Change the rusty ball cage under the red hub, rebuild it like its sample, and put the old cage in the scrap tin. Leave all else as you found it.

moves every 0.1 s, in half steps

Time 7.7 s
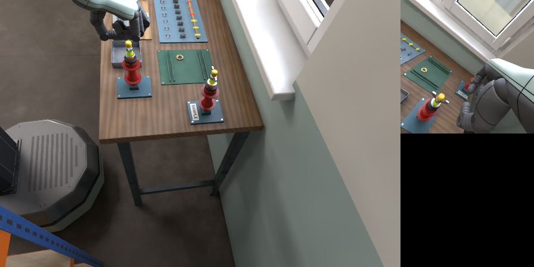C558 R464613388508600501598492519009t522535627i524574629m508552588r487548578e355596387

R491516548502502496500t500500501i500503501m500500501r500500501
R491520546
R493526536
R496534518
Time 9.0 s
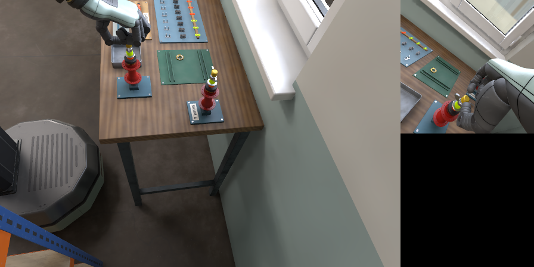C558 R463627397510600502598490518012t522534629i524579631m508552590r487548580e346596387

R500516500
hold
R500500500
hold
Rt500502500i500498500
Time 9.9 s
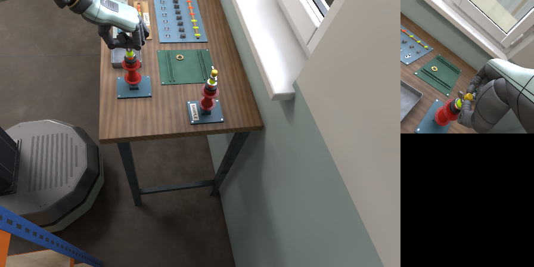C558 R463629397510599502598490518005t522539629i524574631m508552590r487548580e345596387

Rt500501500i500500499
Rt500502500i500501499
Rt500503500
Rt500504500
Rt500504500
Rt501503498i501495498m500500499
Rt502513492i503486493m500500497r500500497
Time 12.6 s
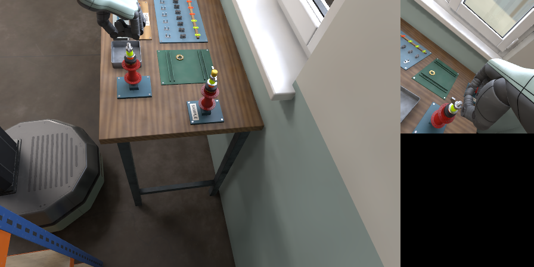C558 R463620397510599502598490518000t522551628i525564630m508552587r487549577e348596387

Rt500501500i500499499m500500496r500500497
Rt500500499m500500496r500500497
Rt500500499m500500496r500500497
Ri501499499r500501498
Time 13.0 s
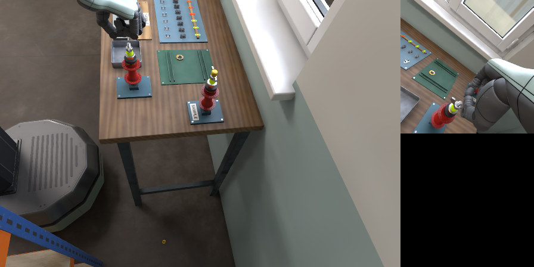C558 R463620397510599502598490518000t522549628i525565630m508552582r487549573e348596387

hold
hold
Rm500500501
hold
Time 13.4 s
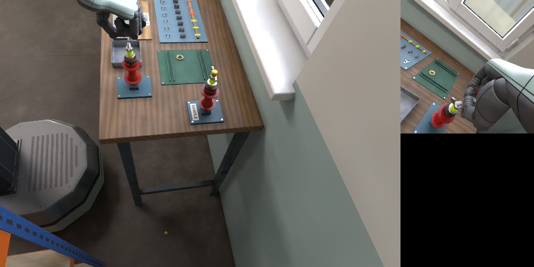C558 R463620397510599502598490518000t522549628i526565630m508552582r487550572e348596387

hold
hold
hold
Ri500498499
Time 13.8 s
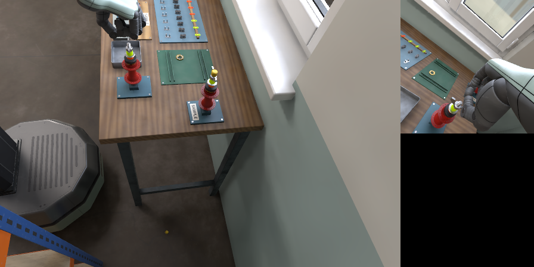C558 R463620397510599502598490518000t522549628i526565630m508552582r487550572e348596387

hold
R500498498r500500501
R504492482t500498500i499502500m500500501r500500502
R509486460t500489502i498510500m500500505r500499505
R517482432t500484502i498514500m500500506r500499506
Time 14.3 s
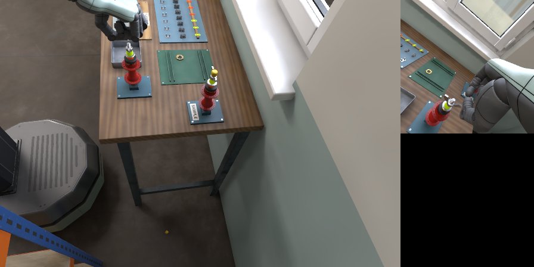C558 R464618391510599502598490518000t522543629i524571630m508552585r487549576e350596388

R524482407500500502500t500486502i498512500m500500506r500499505
R524490395498498504500t500493499i499507500m500500503
R524500391498496506500
R522508394498496508500
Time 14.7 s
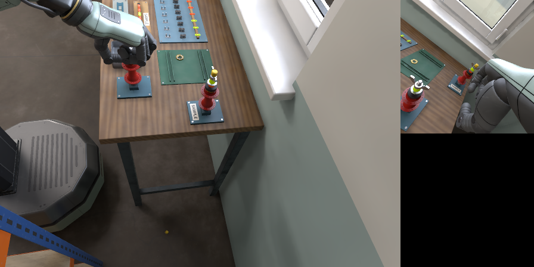C558 R470617368507600502598493520015t522533628i523581630m508552590r487548580e362596385

R522510394498496508500i500499500
R522514394496496506500
R522518396496496506500
R520526398498498506500
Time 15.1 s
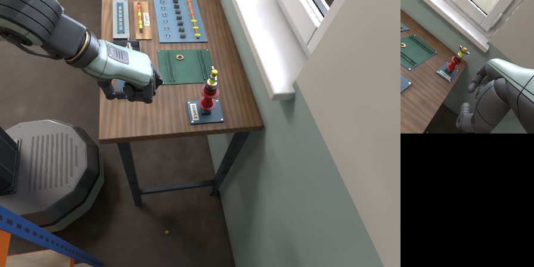C558 R475621345502600501597498524014t522533628i523580630m508552590r487548580e375593376

R518534400498498504500
R516544404
R514550408
R514554410
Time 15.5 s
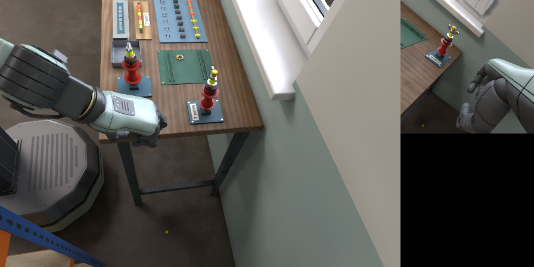C558 R478631324500600501597500525014t522533628i523580630m508552590r487548580e383590365

R514556412
R510546428
R509534450
R505518476
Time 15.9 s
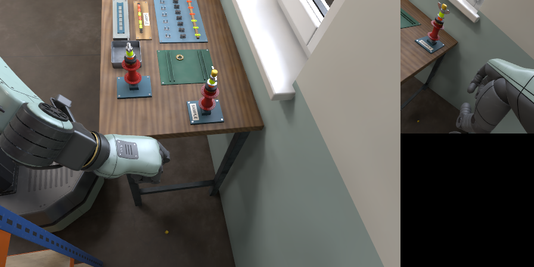C558 R481640310500600501597500524014t522533628i523580630m508552590r487548580e389585356

hold
R500498500
hold
R500500500
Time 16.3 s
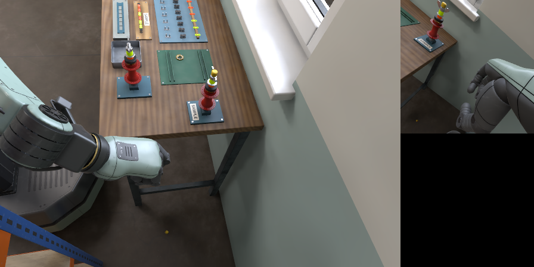C558 R481640309500600500597500524014t522533628i523580630m508552590r487548580e389585355

R500504500
R500508500e500508500
R500514502e500516500
R498522502e500524500
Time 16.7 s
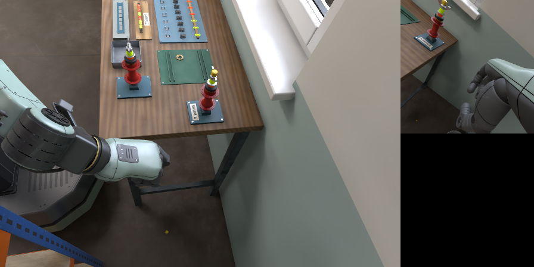C558 R481642309500600500597500524014t522533628i523580630m508552590r487548580e389586355

R500528500e500530500
R500534500e502536500
R500538500e502538500
R500544500e500538500
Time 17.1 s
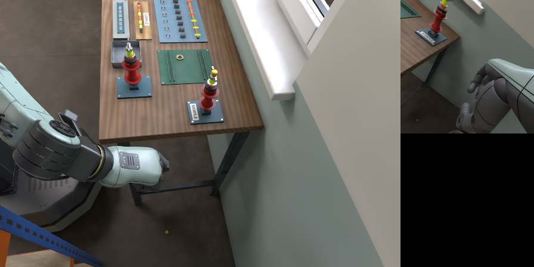C558 R481651309500600500597500524014t522533628i523580630m508552590r487548580e389594355

R500550500e502538500
R500544500e500538500
R500538500e500540500
R500538500e500540500
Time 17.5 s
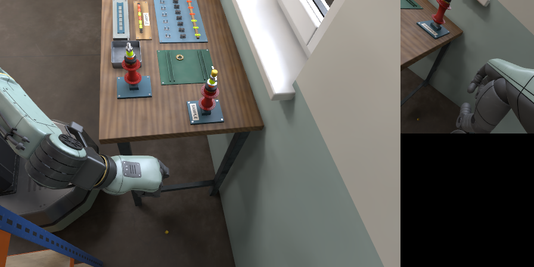C558 R481660309500600500597500524014t522533628i523580630m508552590r487548580e389602355

R498540500e500540500
R500540500e500540500
R500540500e502540500
R500538500e502540500
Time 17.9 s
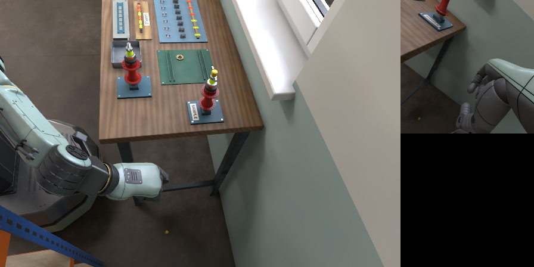C558 R481669309500600500597500524014t522533628i523580630m508552590r487548580e389611355

R500538500e500540500
R500538500e500540500
R500538500e500540500
R500540500e500540500
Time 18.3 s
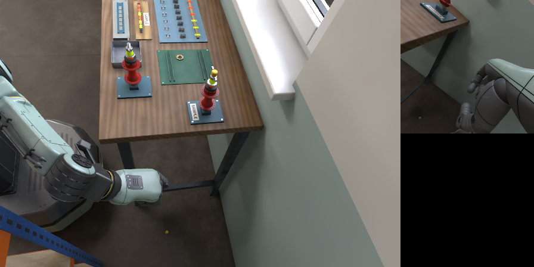C558 R481678309500600500597500524014t522533628i523580630m508552590r487548580e389620355

R500540500e500540500
R500540500e500540500
R500538500e500540500
R500538502e500540500
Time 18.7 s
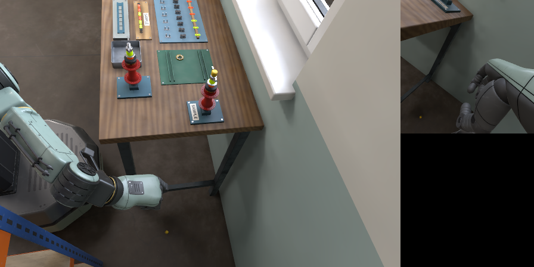C558 R481687309500600500597500524014t522533628i523580630m508552590r487548580e389629355

R500538502e500540500
R500540500e500540500
R500542500e500540500
R500542500e500540500
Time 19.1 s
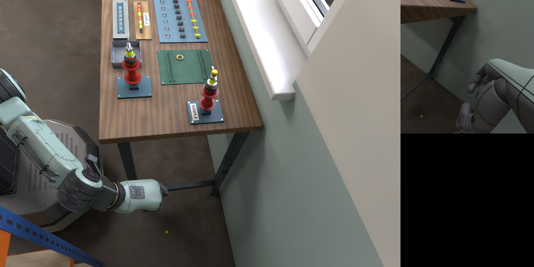C558 R481696309500600500597500524014t522533628i523580630m508552590r487548580e389638355

R498540500e500540500
R498538500e500540500
R500536500e502540500
R500540500e502540500
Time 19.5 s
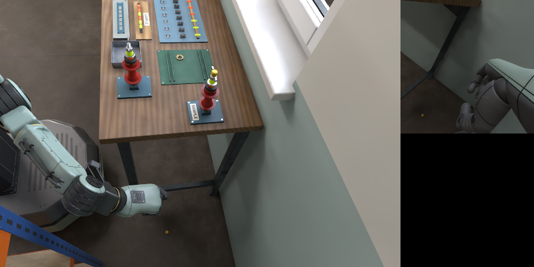C558 R481704309500600500597500524014t522533628i523580630m508552590r487548580e389646355

R500540500e502540500
R500540500e502540500
R500538500e502540500
R500538500e502540500
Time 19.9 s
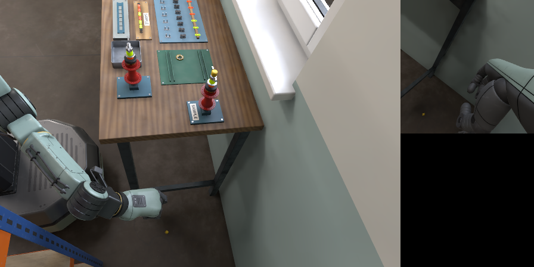C558 R481713309500600500597500524014t522533628i523580630m508552590r487548580e389655355

R500540500e500540500
R500540500e500540500
R500540500e500540500
R500538500e500540500
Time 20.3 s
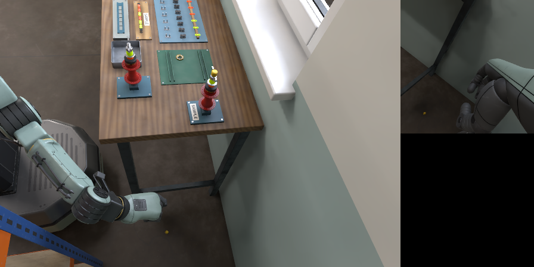C558 R481722309500600500597500524014t522533628i523580630m508552590r487548580e389664355

R500538500e500540500
R500540500e500540500
R500540502e500540500
R500540502e500540500
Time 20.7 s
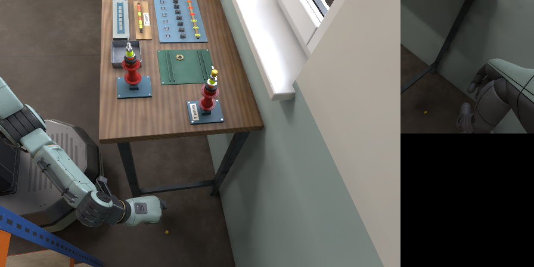C558 R481731309500600500597500524014t522533628i523580630m508552590r487548580e389673355

R500538500e500540500
R500536500e502540500
R500530500e502540500
R500522500e500532500
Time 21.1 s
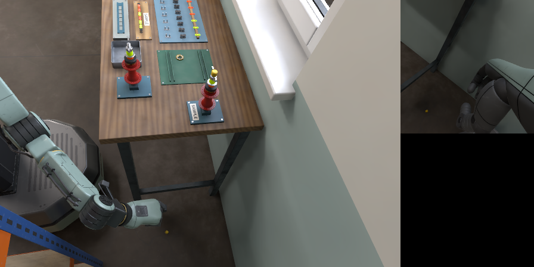C558 R481738309500600500597500524014t522533628i523580630m508552590r487548580e389682355

R498516500e500520500
R500510500e502510500
hold
hold
hold
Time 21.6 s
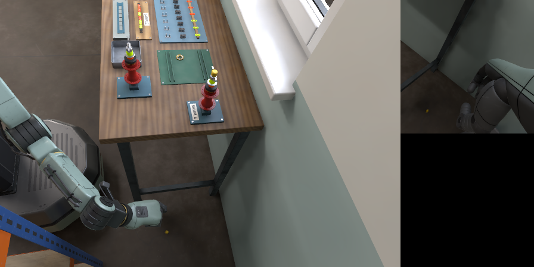C558 R481740309500600500597500524014t522533628i523580630m508552590r487548580e389685355

R498504500
R500508500e500508500
R500516500e502516500
R500522500e502522500
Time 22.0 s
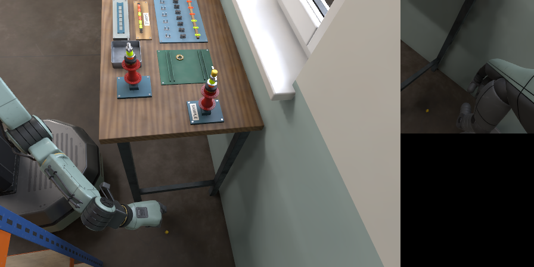C558 R481742309500600500597500524014t522533628i523580630m508552590r487548580e389686355

R500528500e500528500
R500534500e500536500
R500540500e500540500
R500546500e500540500
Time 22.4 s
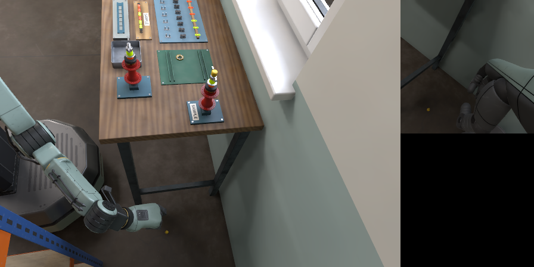C558 R481751309500600500597500524014t522533628i523580630m508552590r487548580e389694355

R500550500e500540500
R500548500e500540500
R500542500e500540500
R500538500e500540500
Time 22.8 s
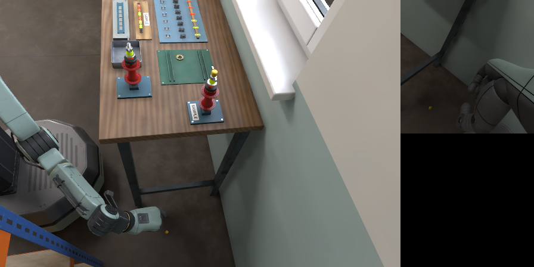C558 R481761309500600500597500524014t522533628i523580630m508552590r487548580e389702355

R500538500e500540500
R498540500e500540500
R500540500e500540500
R500540500e502540500
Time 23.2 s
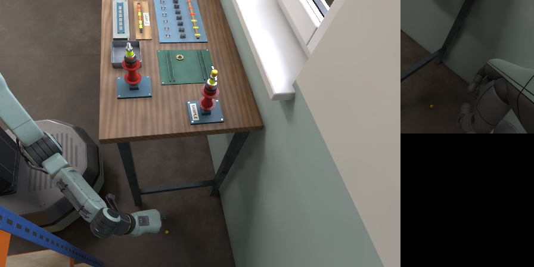C558 R481770309500600500597500524014t522533628i523580630m508552590r487548580e389711355

R500538500e502540500
R500538500e500540500
R500540500e500540500
R500542500e500540500
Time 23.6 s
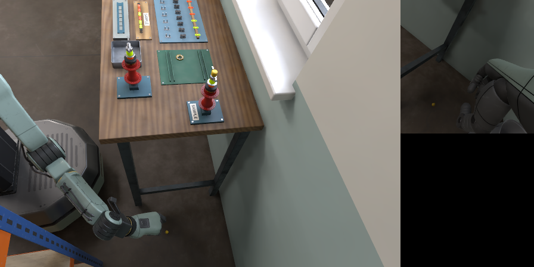C558 R481778309500600500597500524014t522533628i523580630m508552590r487548580e389720355

R500540500e500540500
R500538500e500540500
R500536500e500540500
R500538500e500540500
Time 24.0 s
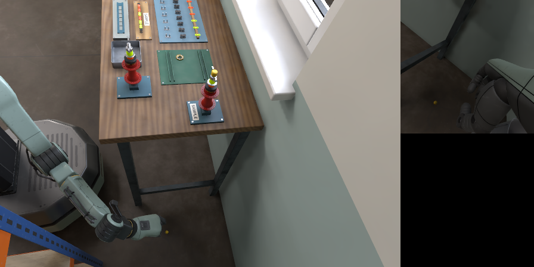C558 R481787309500600500597500524014t522533628i523580630m508552590r487548580e389729355

R500542500e500540500
R500542500e500540500
R500538500e500540500
R500536500e500540500
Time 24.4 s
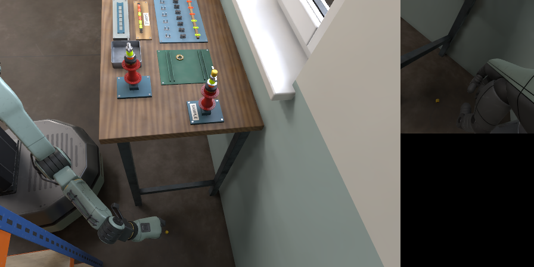C558 R481796309500600500597500524014t522533628i523580630m508552590r487548580e389738355

R500540500e500540500
R500540502e500540500
R500540502e500540500
R500542500e500540500
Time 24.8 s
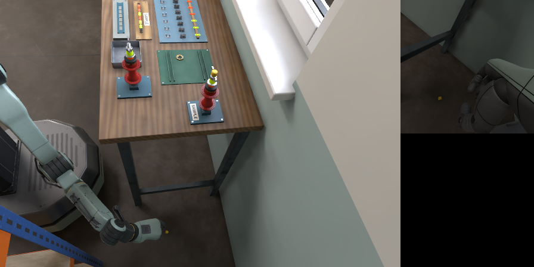C558 R481805309500600500597500524014t522533628i523580630m508552590r487548580e389747355

R498542500e500540500
R500536500e500540500
R500536500e502540500
R500540500e502540500
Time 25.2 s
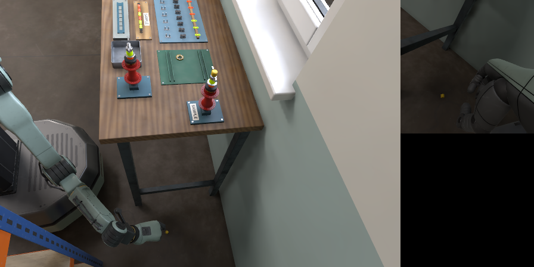C558 R481813309500600500597500524014t522533628i523580630m508552590r487548580e389755355

R500540500e502540500
R500540500e502540500
R500540500e500540500
R500540500e500540500
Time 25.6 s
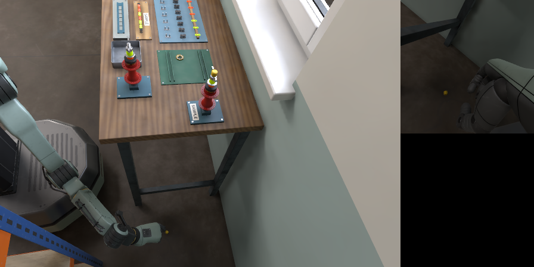C558 R481822309500600500597500524014t522533628i523580630m508552590r487548580e389764355

R500536500e500540500
R500530500e502540500
R500524500e502536500
R500518500e502524500
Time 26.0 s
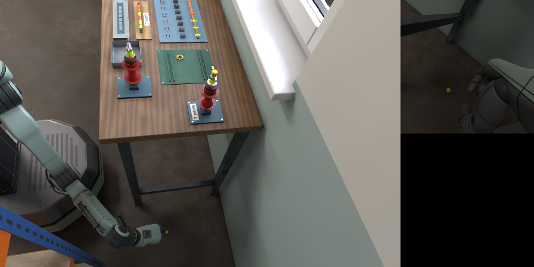C558 R481829309500600500597500524014t522533628i523580630m508552590r487548580e389773355

R500510500e500510500
Re500502500
hold
hold
R504510502502506500500
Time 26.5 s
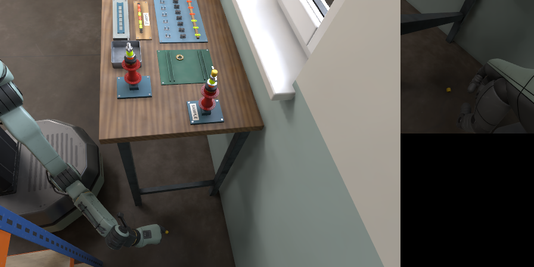C558 R481829309501600500597499524014t522533628i523580630m508552590r487548580e389774355

R510518506506516500500
R514528510510524500500
R520536512512530498500
R522540514514534496500
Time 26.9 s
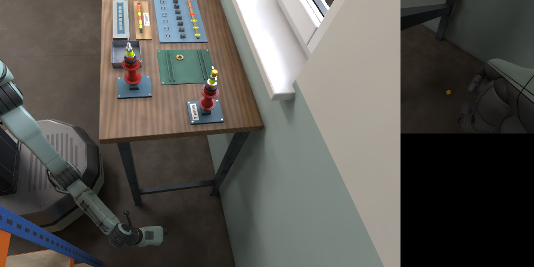C558 R485836312502600508600498504014t522533628i523580630m508552590r487548580e389775357

R522538514514534496500
R522538514512534496500
R522538514512534496500
R520540514514534496500
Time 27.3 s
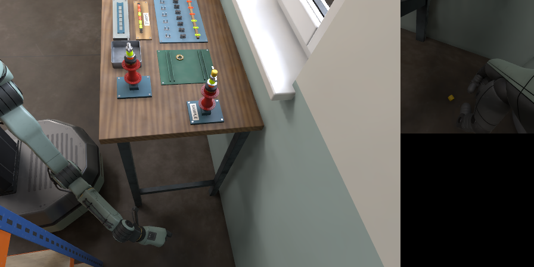C558 R490845315508598518597497478014t522533628i523580630m508552590r487548580e389776360

R520538512514536496500
R520538514512536496500
R520538516512534496500
R520540514512534496500
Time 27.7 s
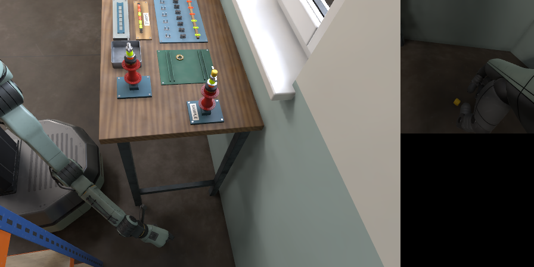C558 R495853318516595525588498453014t522533628i523580630m508552590r487548580e389776362

R520538514512532498500
R516530512510526498500
R512520508506520498500
R506510504
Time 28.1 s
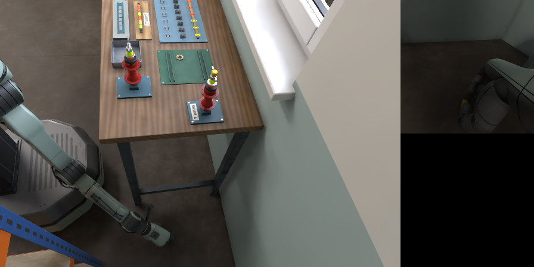C558 R498859321522593528578501438014t522533628i523580630m508552590r487548580e392776363

hold
R500500500500500500500
hold
R500502500
R502512500500502500500
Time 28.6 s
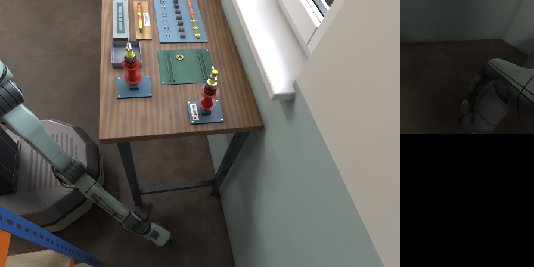C558 R498859321522593528578501437014t522533628i523580630m508552590r487548580e392775363

R504524500
R504530500500502500500
R502530500
R500524500
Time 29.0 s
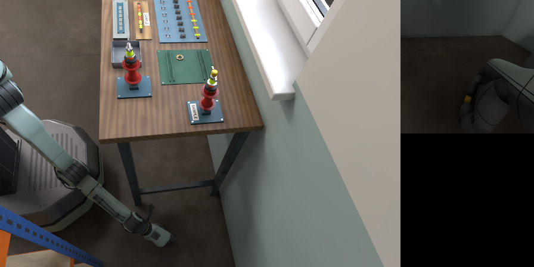C558 R499866321522593528577501436014t522533628i523580630m508552590r487548580e396773361

R500516500
hold
R500502500
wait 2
Rt500503500i500497500
Rt500505500i500495500
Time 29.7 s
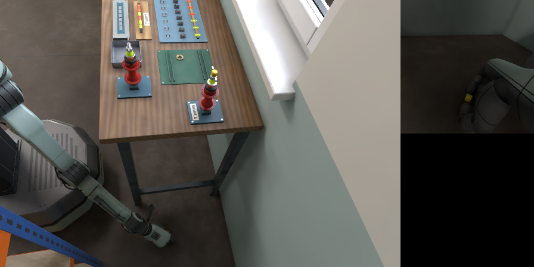C558 R499867321522593528577501436013t522533628i523579630m508552590r487548580e397772360

hold
Ri500495500
Ri500495500
Rt500502500i500495500
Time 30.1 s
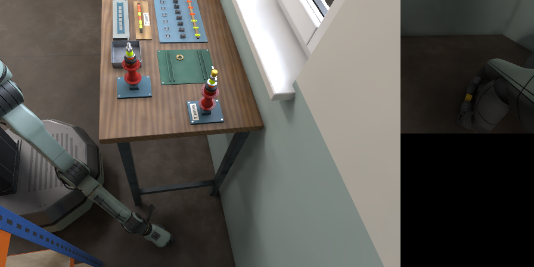C558 R499867321522593528577501436006t522537628i524573631m508552590r487548580e397773360

Rt500503500i500496500
hold
Rt500500499i500499499
Rt501502499i501497498m500500497r500500497
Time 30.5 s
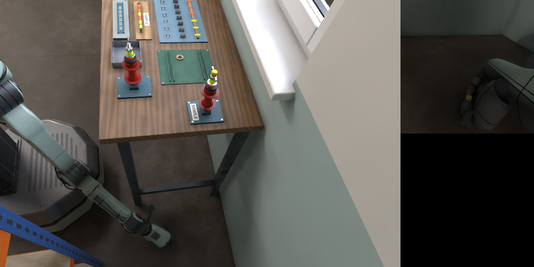C558 R499867321522593528577501436004t522538628i524570631m508552590r487548580e397773360

Rt501504498i501495497m500499496r500500496
Rm500500496
R500498500t500504499m500500496r500500496
R500492500t500502500i500497500m500500496
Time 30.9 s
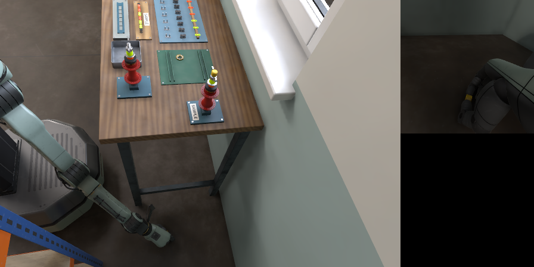C558 R499867321522593528577501436003t522539628i524569630m508552585r487548575e397773360

R500488500i500498500m500500496r500500497
R500484500r500501498
R500480500m500501498
R502476500r500501499
